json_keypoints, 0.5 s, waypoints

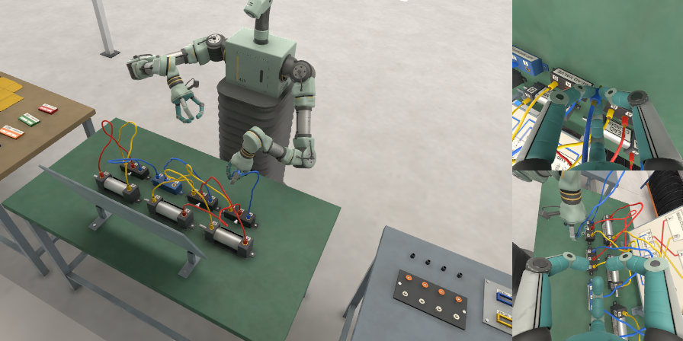R 463 -73 350, 33 70 -64, 90 -43 0, 27, tips 0 -22 133, 19 11 133, -19 11 132. L 471 111 109, 23 -29 -93, -70 61 -36, 9, tips 0 11 144, 11 -6 145, -12 -8 146. Base. Camera 1389 613 1234, -64 -28 -71, -45 89 6
{"right": {"points": [423.6, -156.5, 426.3, 441.6, -63.0, 349.6, 484.1, -83.0, 349.6], "thumb": [0.0, -21.6, 132.5], "index": [18.6, 10.6, 132.7], "middle": [-18.5, 11.0, 132.5]}, "left": {"points": [443.8, 145.4, 220.9, 460.6, 119.9, 103.9, 481.2, 101.9, 114.5], "thumb": [0.0, 10.8, 144.5], "index": [10.7, -6.3, 144.9], "middle": [-12.5, -8.1, 145.5]}, "base": [0.0, 0.0, 0.000]}

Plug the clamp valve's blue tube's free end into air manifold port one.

{"right": {"points": [423.6, -156.2, 426.4, 441.6, -62.7, 349.7, 484.1, -82.7, 349.7], "thumb": [0.0, -20.9, 132.6], "index": [19.0, 10.7, 132.7], "middle": [-17.7, 10.4, 132.6]}, "left": {"points": [439.1, 132.3, 225.1, 454.9, 117.4, 105.2, 488.2, 96.5, 119.5], "thumb": [0.0, -12.2, 129.5], "index": [-20.3, 11.7, 118.9], "middle": [18.5, 10.9, 119.5]}, "base": [0.0, 0.1, 0.000]}
